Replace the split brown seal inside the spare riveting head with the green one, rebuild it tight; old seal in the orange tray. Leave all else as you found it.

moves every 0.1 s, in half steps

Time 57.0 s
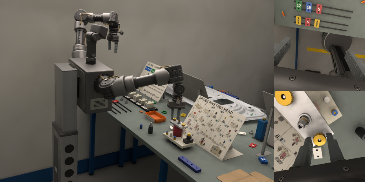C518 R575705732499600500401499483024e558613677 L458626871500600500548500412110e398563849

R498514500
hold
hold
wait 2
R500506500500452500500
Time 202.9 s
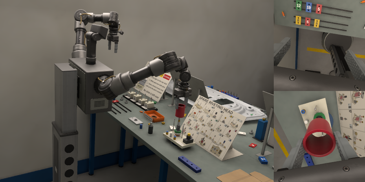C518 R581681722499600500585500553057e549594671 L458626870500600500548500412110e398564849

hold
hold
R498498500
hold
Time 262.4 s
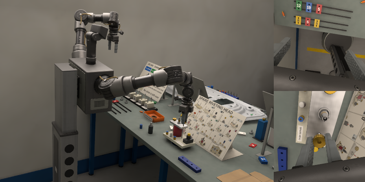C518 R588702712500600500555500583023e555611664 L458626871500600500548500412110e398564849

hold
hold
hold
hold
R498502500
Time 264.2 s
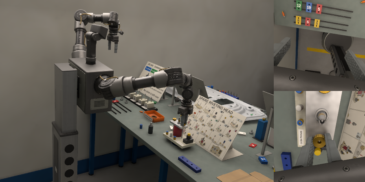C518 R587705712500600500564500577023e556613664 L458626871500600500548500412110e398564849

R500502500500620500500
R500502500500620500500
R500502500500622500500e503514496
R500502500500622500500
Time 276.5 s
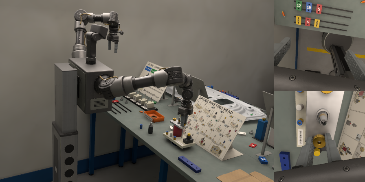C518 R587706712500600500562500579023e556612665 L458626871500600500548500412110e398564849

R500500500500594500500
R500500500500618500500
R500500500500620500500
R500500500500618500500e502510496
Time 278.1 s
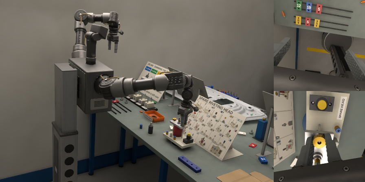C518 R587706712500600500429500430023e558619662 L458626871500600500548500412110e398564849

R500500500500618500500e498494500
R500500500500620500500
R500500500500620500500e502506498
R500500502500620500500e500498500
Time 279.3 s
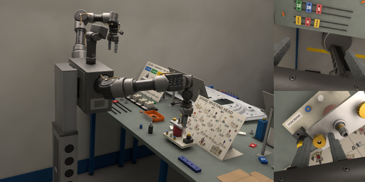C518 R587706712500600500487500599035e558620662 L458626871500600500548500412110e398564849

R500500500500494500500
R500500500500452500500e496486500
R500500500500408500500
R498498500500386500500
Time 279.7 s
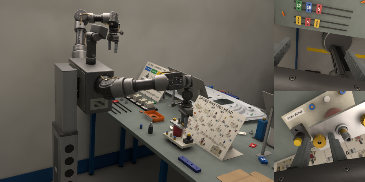C518 R587706712500600500458500591035e557618663 L458626871500600500548500412110e398564849

R498498500500382500500e497482504
R500500500500380500500
R500500500500378500500
R500500500500382500500
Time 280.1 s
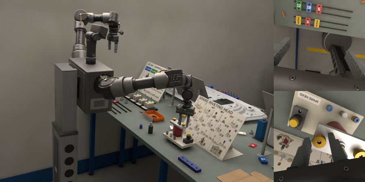C518 R587706712500600500404500528035e557615664 L458626871500600500548500412110e398564849

R500498500500382500500
R500498500500382500500
R500498500500380500500e500502498
R500500500500378500500
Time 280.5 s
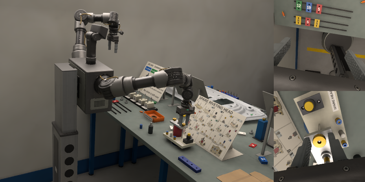C518 R587706712500600500410500457035e557614664 L458626871500600500548500412110e398564849

R500502500500380500500
R500500500500380500500e500502498
R500498500500382500500
R500500498500382500500
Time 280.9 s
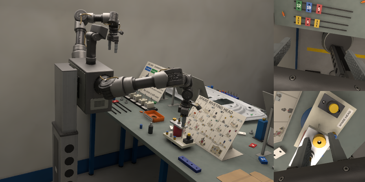C518 R587706712500600500473500404035e557614664 L458626871500600500548500412110e398564849

R500498500502382500500e500502496
R498500500500382500500
R500500500500382500500e502504498
R500498500500380500500
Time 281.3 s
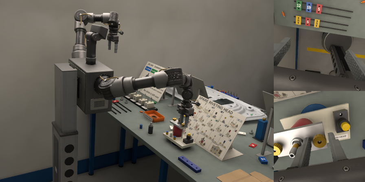C518 R587706712500600500563500422035e557614664 L458626871500600500548500412110e398564849

R500500500500380500500
R500500500500382500500e500504498
R500500500500382500500
R500500498500380500500
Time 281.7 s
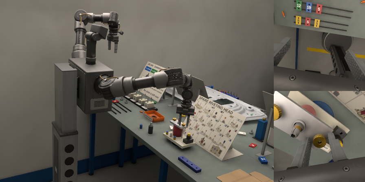C518 R587706712500600500600500494035e557614664 L458626871500600500548500412110e398564849

R500498500502378500500e500500496
R500500500500380500500
R500500500500388500483
R500498500500428500500
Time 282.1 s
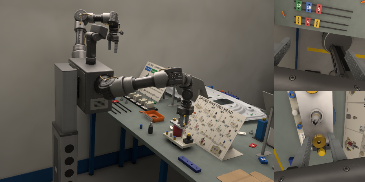C518 R587706712500600500571500570029e556613664 L458626871500600500548500412110e398564849

R498500500500470500500
R500500500
hold
hold
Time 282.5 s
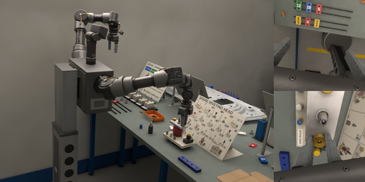C518 R587706712500600500561500579023e556613664 L458626871500600500548500412110e398564849

R500500500500548500500
R500500500500594500500
R500500500500618500500
R500500500500618500500
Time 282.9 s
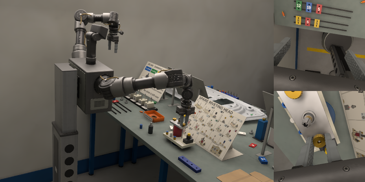C518 R587706712500600500596500527023e557615663 L458626871500600500548500412110e398564849

R500500500500620500500
R500500500500618500500
R500500500500618500500e502510496
R500500500500618500500e500498502
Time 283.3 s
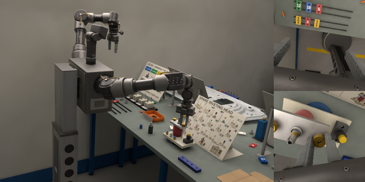C518 R587706712500600500585500447023e558619662 L458626871500600500548500412110e398564849

R500500500500620500500e498492502
R500500500500620500500
R500500500500620500500e500500500
R500500500500620500500
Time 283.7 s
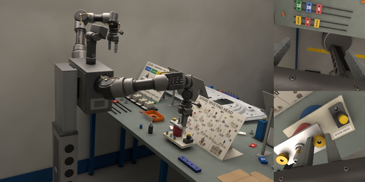C518 R587706712500600500516500401023e557619662 L458626871500600500548500412110e398564849

R500500500500620500500e500502496
R500500500500618500500e498494500
R500500500500620500500
R500500500500620500500e500502498
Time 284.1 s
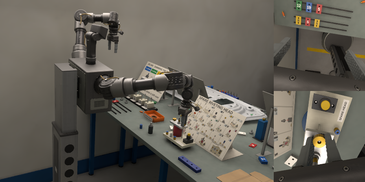C518 R587706712500600500446500416023e557618662 L458626871500600500548500412110e398564849

R500500500500620500500e500498500
R500500500500620500500e500498502
R500500500500620500500
R500500500500618500500e498496498
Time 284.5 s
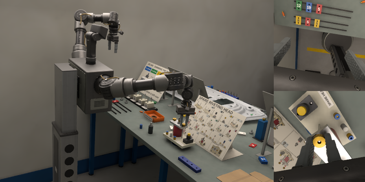C518 R587706712500600500400500496023e558619662 L458626871500600500548500412110e398564849

R500500500500620500500
R500500500500620500500e500502498
R500500500500620500500e500498500
R500500500500620500500e498492500
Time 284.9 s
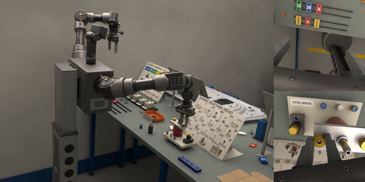C518 R587706712500600500430500572023e558619662 L458626871500600500548500412110e398564849

R500500500500620500500
R500500500500612500512
R500500500500574500500
hold
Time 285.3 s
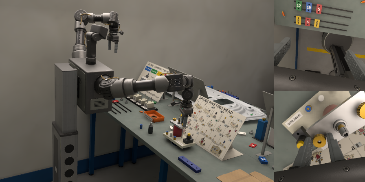C518 R587706712500600500487500599035e558620662 L458626871500600500548500412110e398564849

hold
R498500502500492500500
R500500500500452500500e498490502
R500500500500408500500
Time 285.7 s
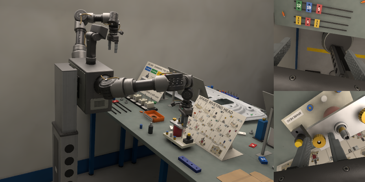C518 R587706712500600500467500594035e558620662 L458626871500600500548500412110e398564849

R500500500500384500500
R498500500500380500500e497484504
R500500500500380500500
R500498500500380500500e495478507
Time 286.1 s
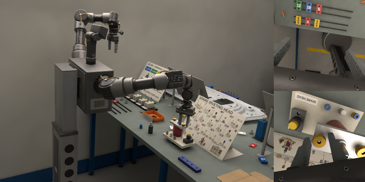C518 R587706712500600500407500537035e557617663 L458626871500600500548500412110e398564849

R500500500500378500500
R500498500500380498500
R500500498500380500500e500500498
R500500500500380500500
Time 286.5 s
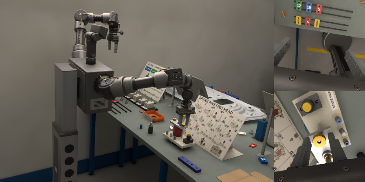C518 R587706712500600500407500464035e557614664 L458626871500600500548500412110e398564849

R500502500500380500500e500502498
R500500500500378500500
R500498500500378500500
R500498500500378500500e502506496
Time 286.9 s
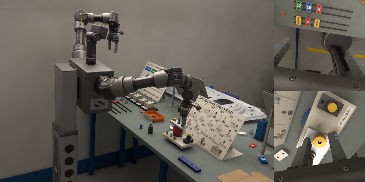C518 R587706712500600500477500403035e556613664 L458626871500600500548500412110e398564849

R500500500500380500500
R500502498500380500500
R500500500500378500500e500500498
R498498500500378500500
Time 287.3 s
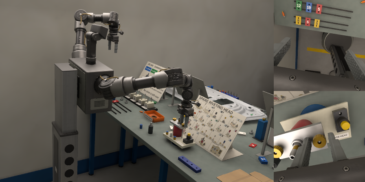C518 R587706712500600500558500419035e557614664 L458626871500600500548500412110e398564849

R500500500500378500500e500502498
R500500500500378500500
R500500500500378500500
R500498500502386500479e499502494
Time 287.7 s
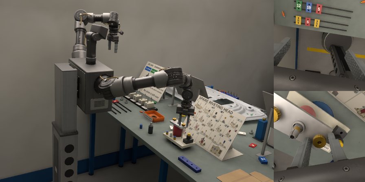C518 R587706712500600500598500481035e556613664 L458626871500600500548500412110e398564849

R500500500500428500500
R500500498500472500500
hold
hold
hold
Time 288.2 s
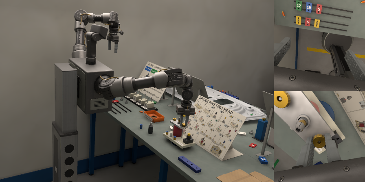C518 R587706712500600500599500513023e557614664 L458626871500600500548500412110e398564849

hold
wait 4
R500498498500548500500
R500500498500598500500
R500500498500624500500
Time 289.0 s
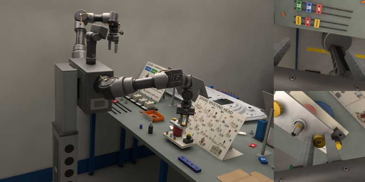C518 R587706712500600500598500480023e557616663 L458626871500600500548500412110e398564849

R500500498500626500500
R500500498500626500500
R498500498500626500500e500500498
R498500498500626500500
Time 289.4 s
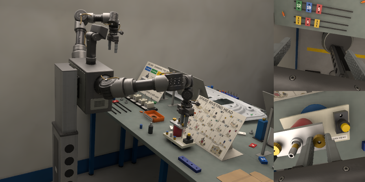C518 R587706712500600500547500412023e558619662 L458626871500600500548500412110e398564849

R498500498500626500500e500502498
R498500498500626500500e498494500
R498500500500626500500
R498500500500626500500e500502496
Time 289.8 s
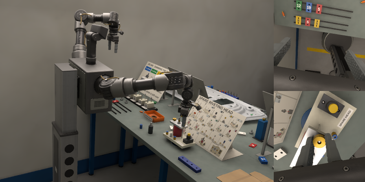C518 R587706712500600500460500408023e558619662 L458626871500600500548500412110e398564849

R498500500500626500500e500498502
R498500500500624500500
R498500500500624500500e500502498
R498500500500626500500e498494500
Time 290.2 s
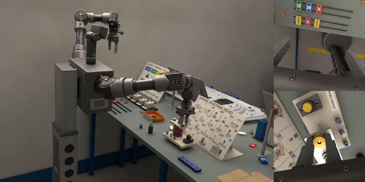C518 R587706712500600500404500473023e558619662 L458626871500600500548500412110e398564849

R500500500500618500500
R500500500500576500500
hold
hold
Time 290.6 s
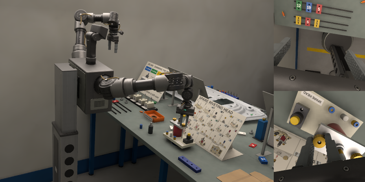C518 R587706712500600500404500527023e558619662 L458626871500600500548500412110e398564849

R500500500500502500500
hold
hold
R500500500500526500500
R500500500500554500500e498492498
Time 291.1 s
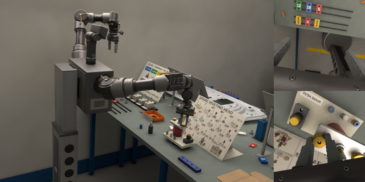C518 R587706712500600500406500534023e558620662 L458626871500600500548500412110e398564849

R500500500500568500500e496486500
R500500500500564500500
R500500500500542500500
hold
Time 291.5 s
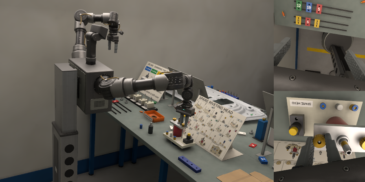C518 R587706712500600500425500566023e557619663 L458626871500600500548500412110e398564849

hold
hold
R500500500500504500512
hold
